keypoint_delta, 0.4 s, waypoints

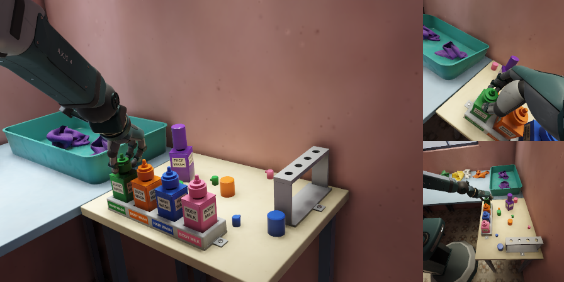R -230 356 827, -29 94 20, 54 -1 84, 32, tips 16 23 124, 25 70 126, 6 71 124. Base. Camera 1269, -3 35 93, 100 7 0

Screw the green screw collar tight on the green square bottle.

R439494519655511451578510477t499498500i500504500m500502501 B500500500
